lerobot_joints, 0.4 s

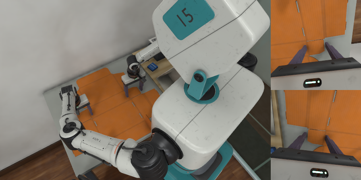R joints 81 18 -119 74 -89 56 -106, 496 -103 754, 1 4 -100, 26 97 4, 86. L joints 69 22 -92 48 84 -69 12, 578 217 754, -1 -3 -100, 25 97 -3, 85. Torso joints 405. Base. Camera -67 376 1847, 43 -37 -82, -70 -71 -4
{"right_j1.pos": 81.2, "right_j2.pos": 17.6, "right_j3.pos": -118.8, "right_j4.pos": 74.4, "right_j5.pos": -89.4, "right_j6.pos": 55.6, "right_j7.pos": -106.4, "right_grip.pos": 67, "left_j1.pos": 68.7, "left_j2.pos": 21.8, "left_j3.pos": -92.3, "left_j4.pos": 47.5, "left_j5.pos": 83.9, "left_j6.pos": -69.0, "left_j7.pos": 12.5, "left_grip.pos": 67, "t1.pos": 404.5, "forward.pos": 0.0, "left.pos": 0.0, "turn_left.pos": 0.0}

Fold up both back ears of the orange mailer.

{"right_j1.pos": 82.0, "right_j2.pos": 16.4, "right_j3.pos": -118.1, "right_j4.pos": 74.2, "right_j5.pos": -88.9, "right_j6.pos": 56.7, "right_j7.pos": -105.7, "right_grip.pos": 67, "left_j1.pos": 69.5, "left_j2.pos": 22.3, "left_j3.pos": -92.3, "left_j4.pos": 50.9, "left_j5.pos": 83.3, "left_j6.pos": -69.9, "left_j7.pos": 15.2, "left_grip.pos": 67, "t1.pos": 404.4, "forward.pos": 0.0, "left.pos": 0.0, "turn_left.pos": 0.0}
